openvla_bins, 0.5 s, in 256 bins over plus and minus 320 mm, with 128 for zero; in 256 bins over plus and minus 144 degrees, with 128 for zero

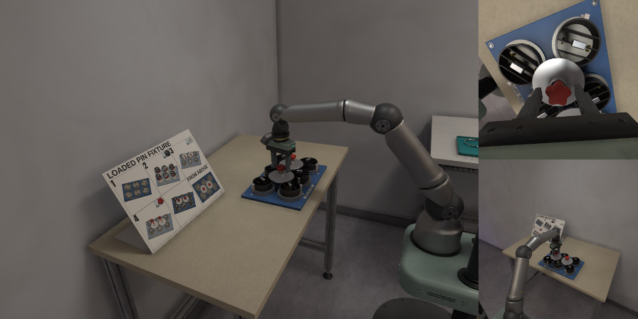R 169 31 1297, 8 90 43, -73 -24 64, 55. Base. Camera 699, -8 -90 -43

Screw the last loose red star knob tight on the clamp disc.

128 128 128 124 78 104 127 128 128 128
